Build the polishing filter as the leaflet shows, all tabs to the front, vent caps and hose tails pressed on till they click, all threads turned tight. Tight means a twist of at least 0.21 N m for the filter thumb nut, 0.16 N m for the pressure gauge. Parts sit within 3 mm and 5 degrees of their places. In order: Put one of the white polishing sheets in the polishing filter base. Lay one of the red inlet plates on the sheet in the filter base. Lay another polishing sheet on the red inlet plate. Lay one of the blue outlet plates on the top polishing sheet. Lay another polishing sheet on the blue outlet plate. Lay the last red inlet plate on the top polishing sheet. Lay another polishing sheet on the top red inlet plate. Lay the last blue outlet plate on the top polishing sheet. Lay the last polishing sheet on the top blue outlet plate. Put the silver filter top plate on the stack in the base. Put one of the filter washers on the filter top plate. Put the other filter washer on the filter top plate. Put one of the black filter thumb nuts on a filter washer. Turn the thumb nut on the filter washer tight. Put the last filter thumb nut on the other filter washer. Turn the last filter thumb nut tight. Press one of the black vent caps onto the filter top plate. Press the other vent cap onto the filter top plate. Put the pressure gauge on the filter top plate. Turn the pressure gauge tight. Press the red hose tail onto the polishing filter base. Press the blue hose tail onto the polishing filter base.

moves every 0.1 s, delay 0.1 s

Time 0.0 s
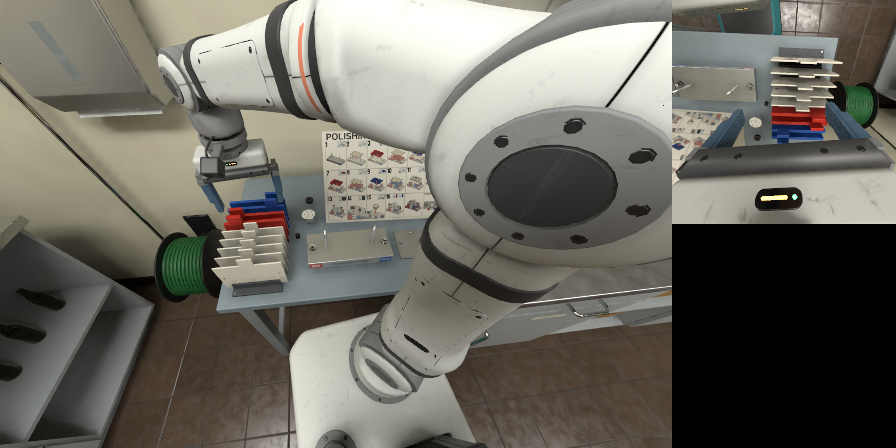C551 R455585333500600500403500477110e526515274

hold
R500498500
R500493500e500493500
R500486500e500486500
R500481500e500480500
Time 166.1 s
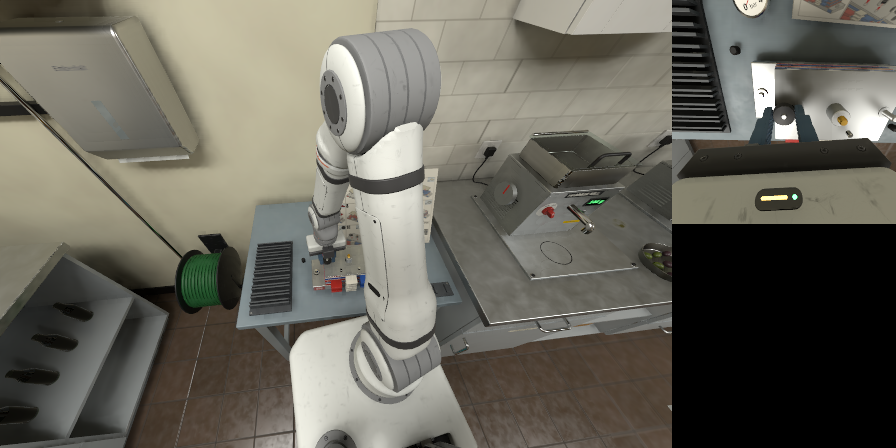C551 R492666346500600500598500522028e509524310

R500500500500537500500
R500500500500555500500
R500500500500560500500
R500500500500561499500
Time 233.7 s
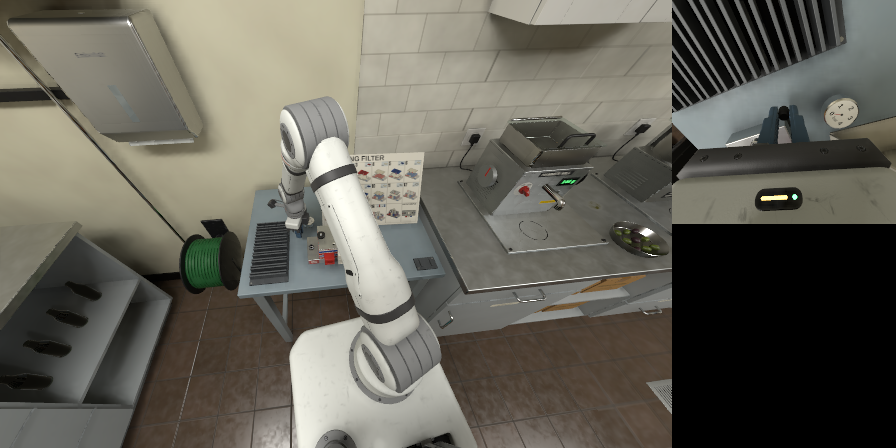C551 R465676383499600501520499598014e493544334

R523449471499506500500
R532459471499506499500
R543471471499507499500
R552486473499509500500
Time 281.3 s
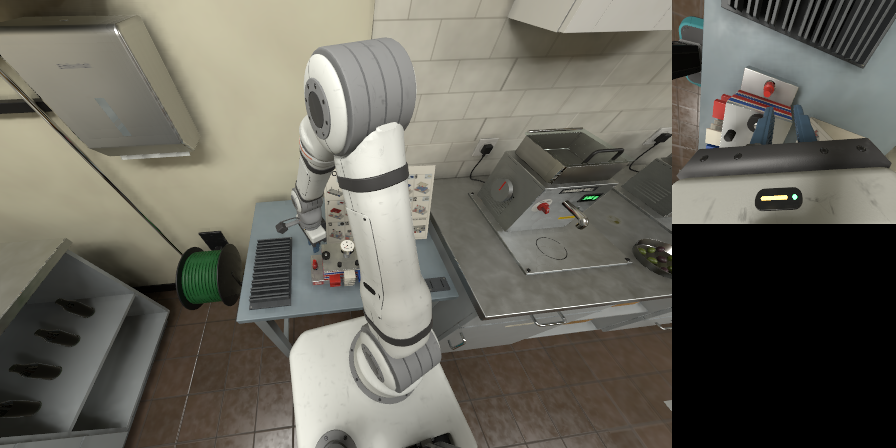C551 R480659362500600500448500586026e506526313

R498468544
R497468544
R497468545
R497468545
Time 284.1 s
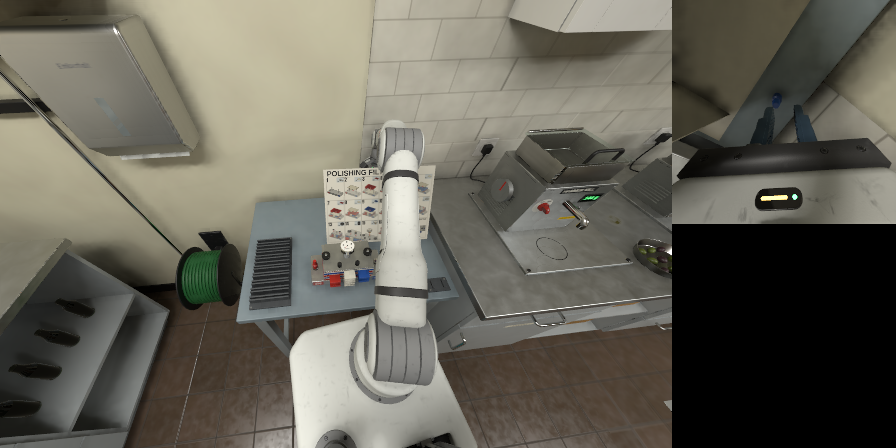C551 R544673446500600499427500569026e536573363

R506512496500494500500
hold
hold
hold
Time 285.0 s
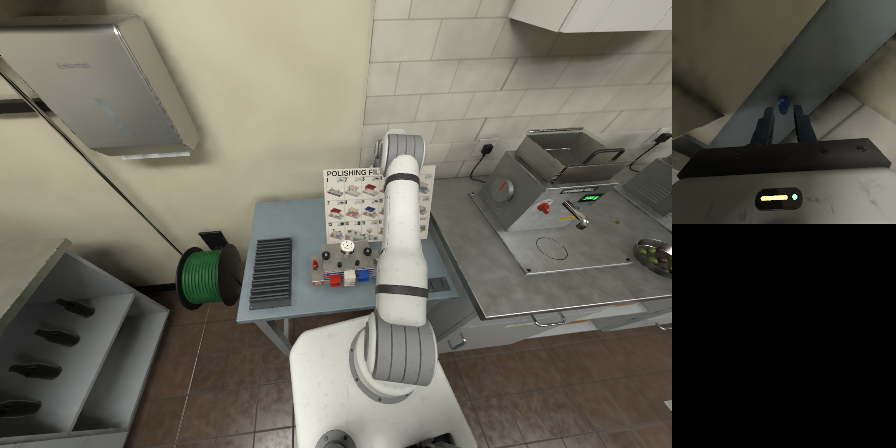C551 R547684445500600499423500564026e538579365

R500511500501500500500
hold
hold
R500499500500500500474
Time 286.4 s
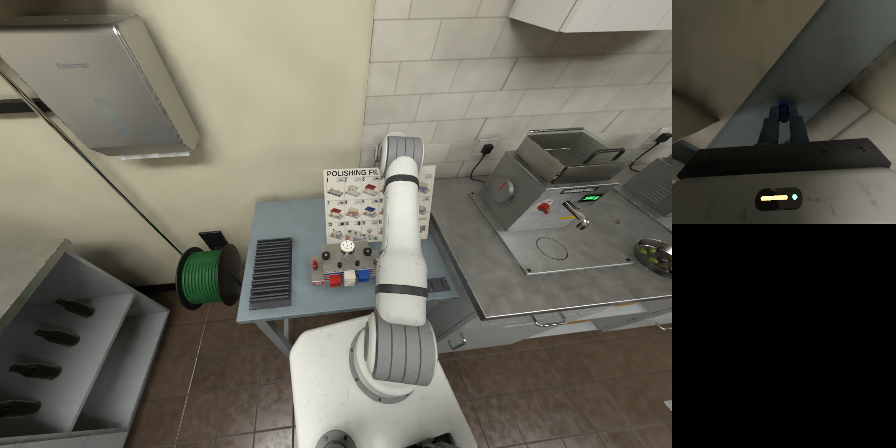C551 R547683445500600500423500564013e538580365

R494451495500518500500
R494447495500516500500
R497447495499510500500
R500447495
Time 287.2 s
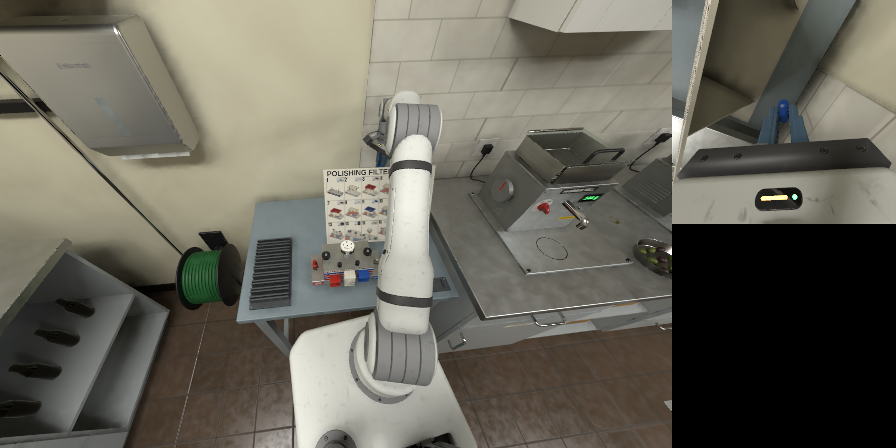C551 R545637441500600500439500579013e536554352

R500449488500495500500
R499456476500488500500
R497465464499481500500
R495477454499476500500
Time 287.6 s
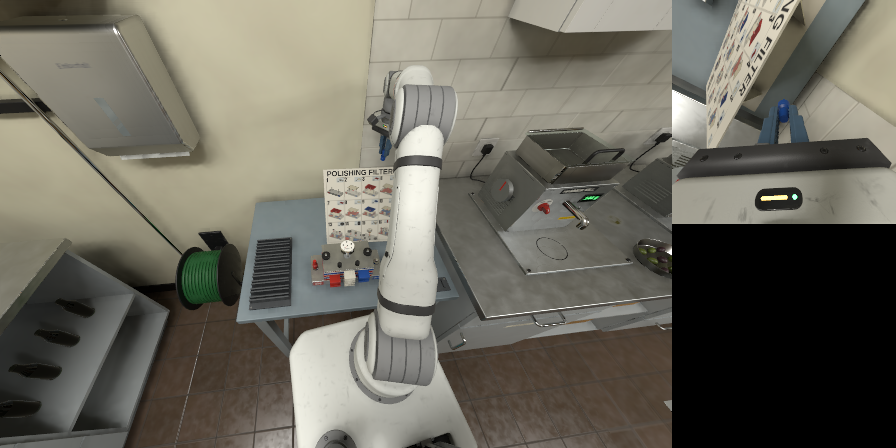C551 R544618431500600500427500568013e535542340

R494490449500472500500
R494501447500469500500
R495508447499467500500
R495516450499465500500
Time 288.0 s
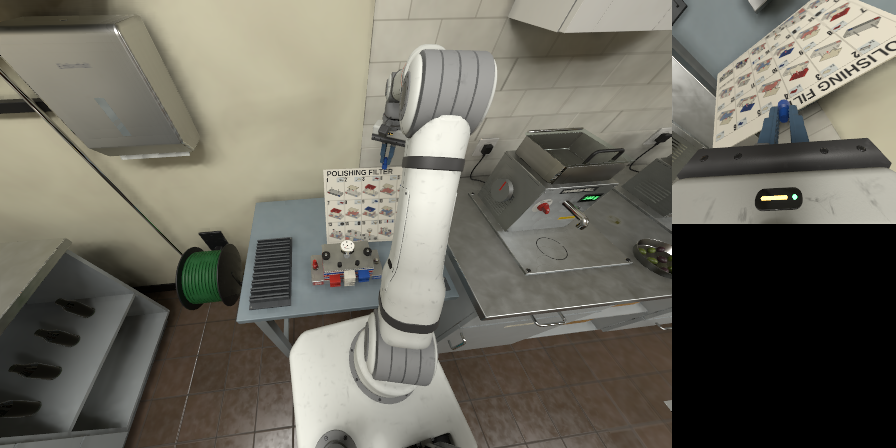C551 R542617410500600501404500529013e533528322

R495522452499464500500
R495528455499464500500
R496533459500464500500
R497537462500463501500
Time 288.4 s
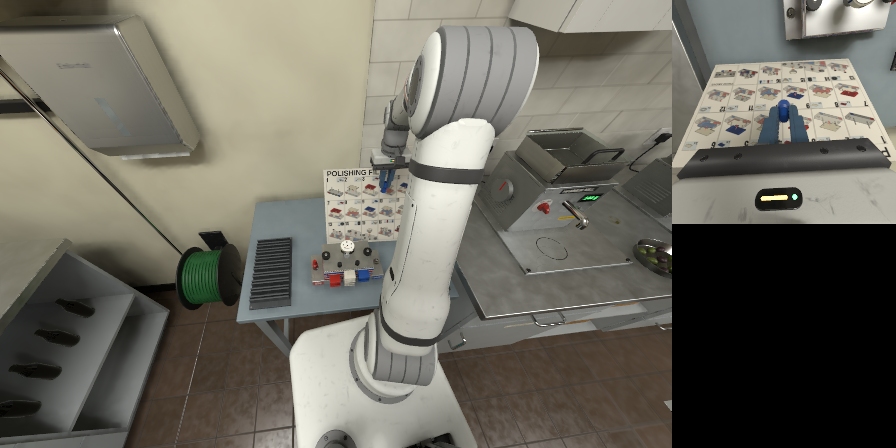C551 R540629390500600500403500477013e532523311

R497539464500463500500
R497540464500464500500
R496539464500464500500
R497539464500464500500
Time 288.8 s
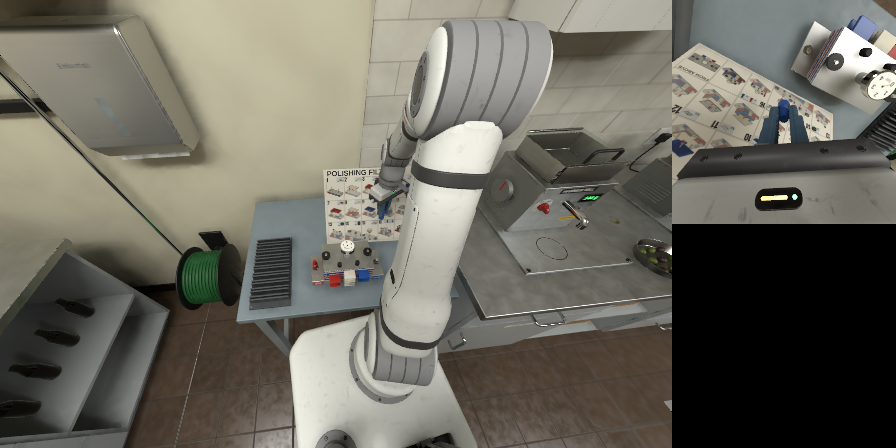C551 R539644377500600500424500435013e532522310

R497539465500463500500
R497539465499464500500
R497538466499466500500
R498531474500474500500
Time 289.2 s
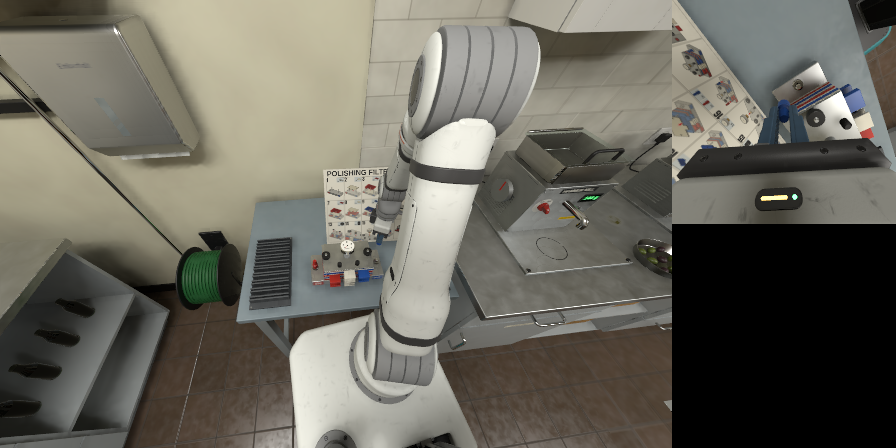C551 R537664360500600499474499403013e533524315

R498522484500484500500
R499512493500492500500
hold
hold
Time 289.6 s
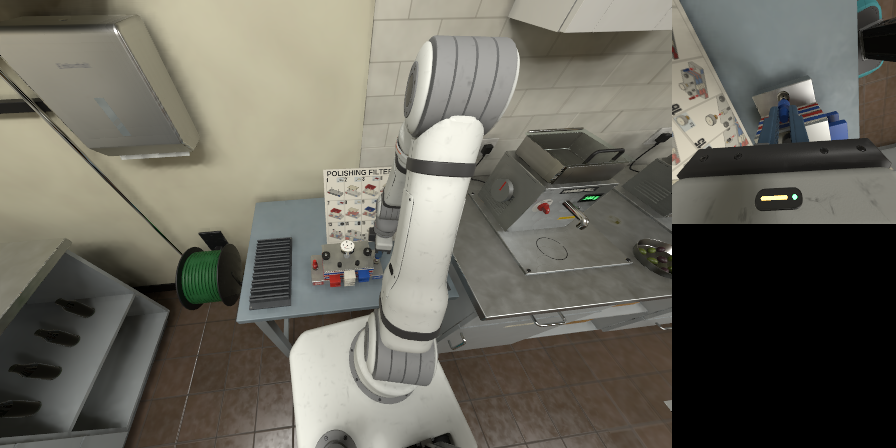C551 R537670356500600500489500401013e533526319

hold
R500506501
R500511501
R500511501
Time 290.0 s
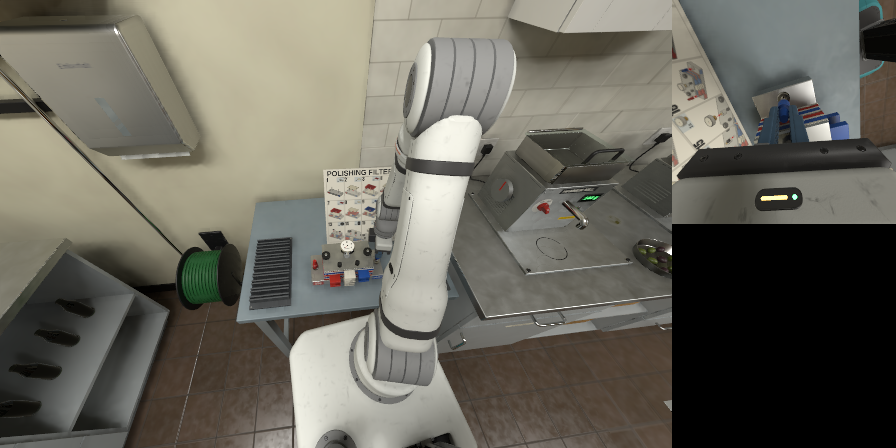C551 R537672356500600500489500401013e533527320

R500507500
R500505499
R500504500
R500503500
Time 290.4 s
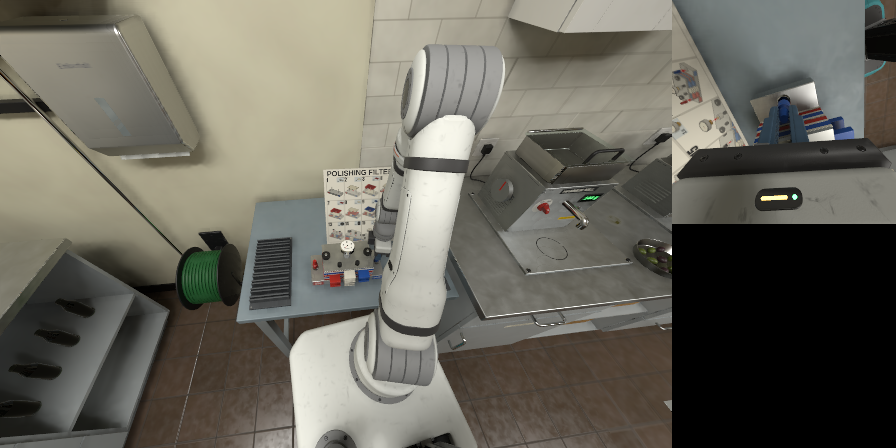C551 R537675356500600500489500401013e533529324

hold
hold
hold
R501504500
R500508500
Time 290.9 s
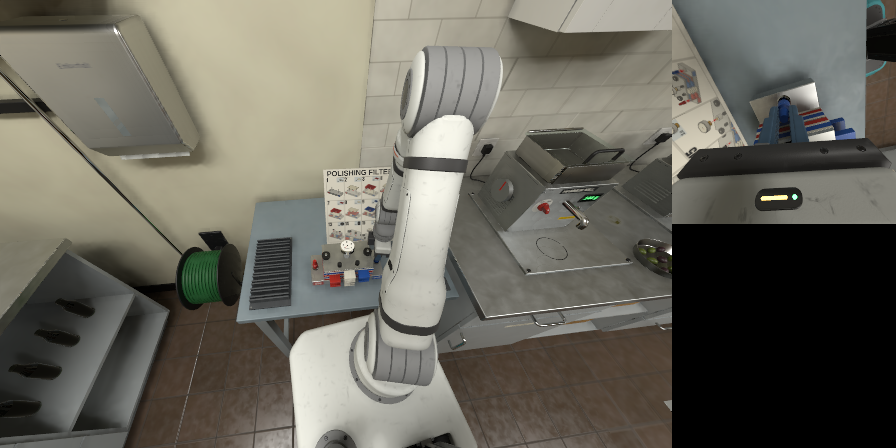C551 R537676356500600500489500401013e534530325

R500510500
R500510500
R500511500
hold
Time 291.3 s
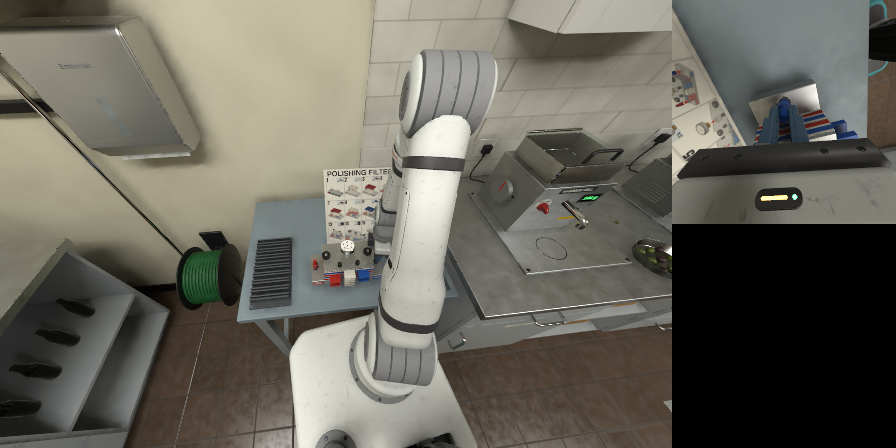C550 R537677357500600500489500401013e534531327

hold
hold
R500503500
R500498500
R500497500
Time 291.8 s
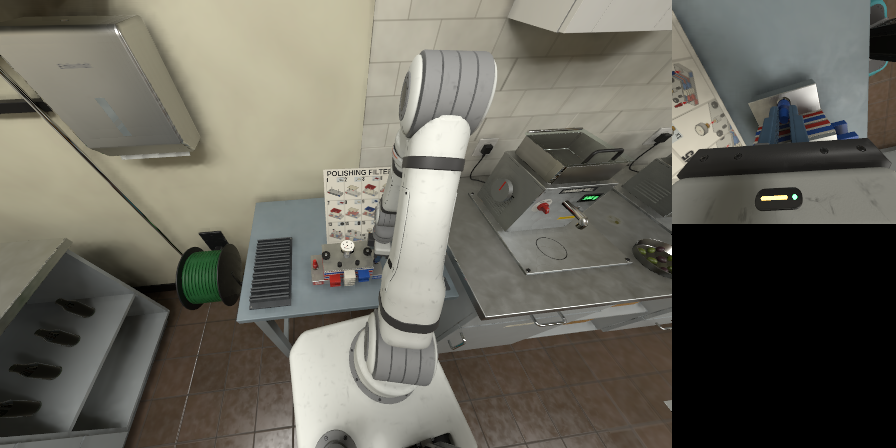C551 R537677356500600500489500401013e534531326

hold
hold
R500497500500500500510
hold
hold
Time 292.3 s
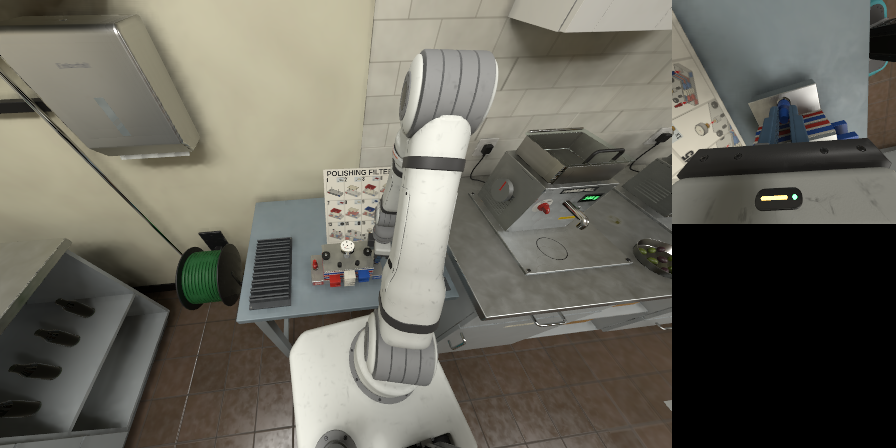C551 R537677356500600500489500401013e534531326

hold
hold
hold
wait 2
R500481500
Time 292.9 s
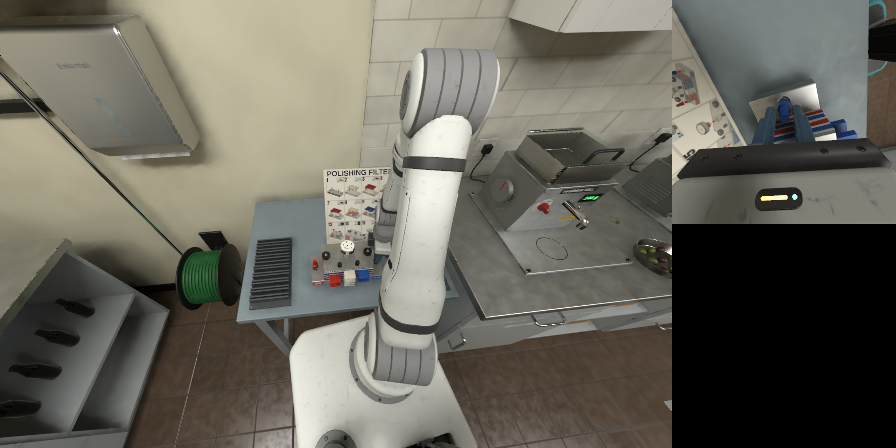C551 R537676356500600500489500401023e534530326

R500463500500500500537
R500454499
R500455500
R501455502
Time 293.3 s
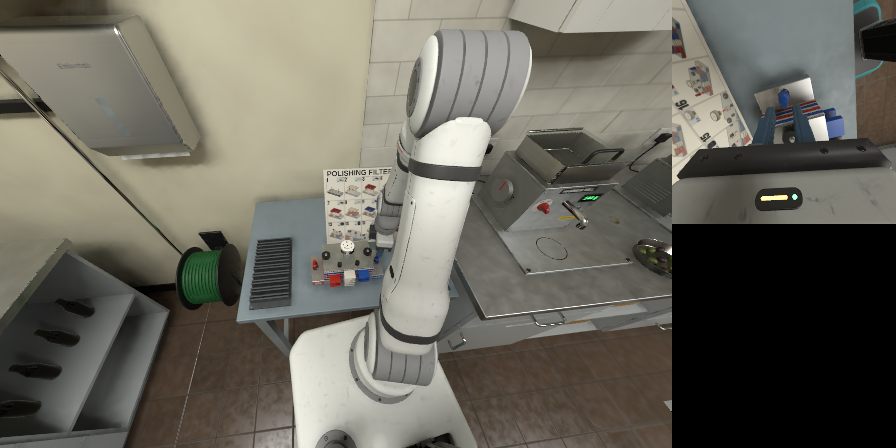C550 R537664356500600500489500401027e532523313

R500455500
R500455499
R500459500
R500474501
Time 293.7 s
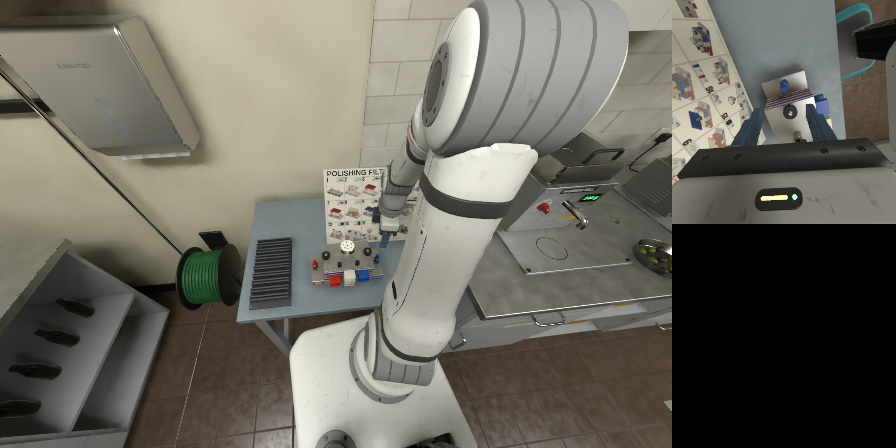C551 R537642356500600500489500401060e530516290

hold
R500500500
hold
hold
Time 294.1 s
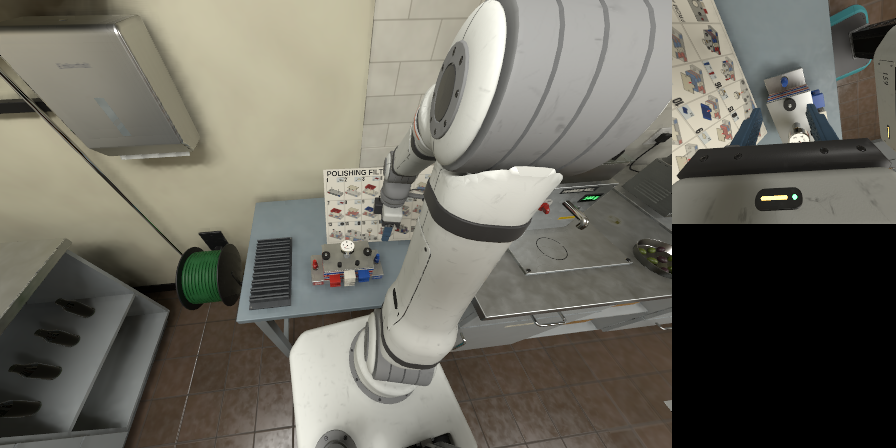C551 R537638356500600500489500401060e530516288

hold
hold
hold
hold
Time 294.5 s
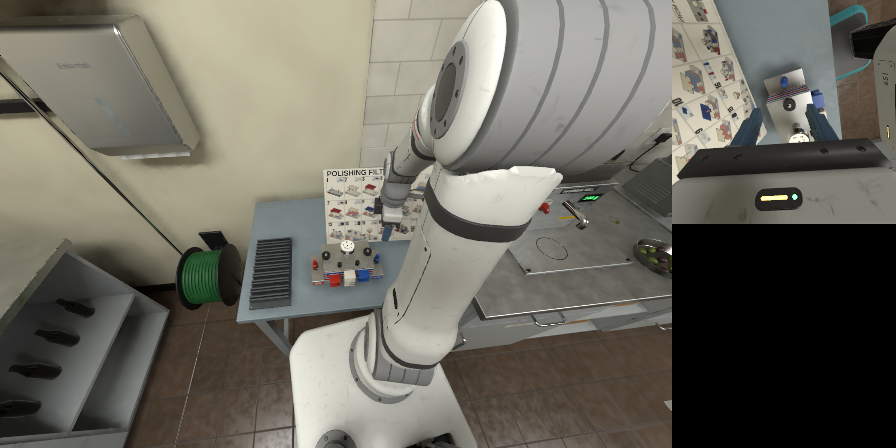C551 R537638356500600500489500401060e530516288

hold
hold
hold
hold
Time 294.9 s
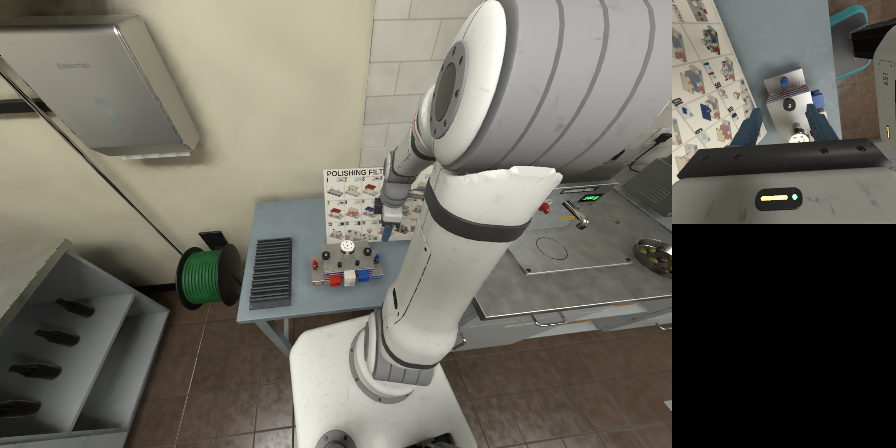C551 R537638356500600500489500401060e530516288

hold
hold
hold
hold
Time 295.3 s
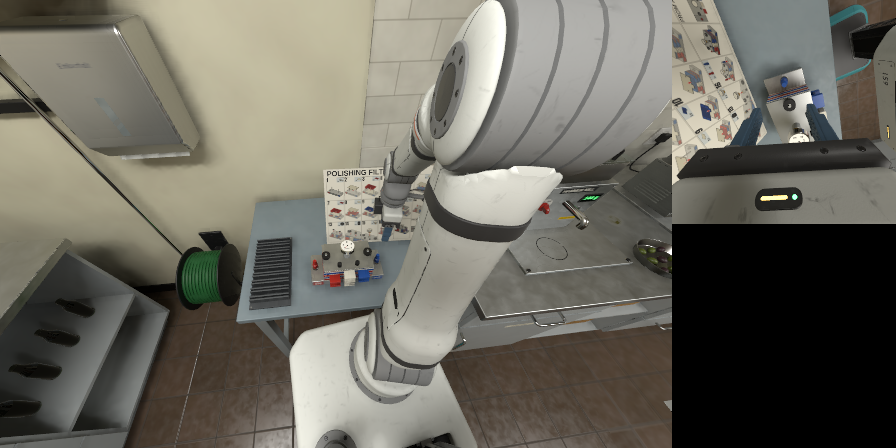C551 R537638356500600500489500401060e530516288

done
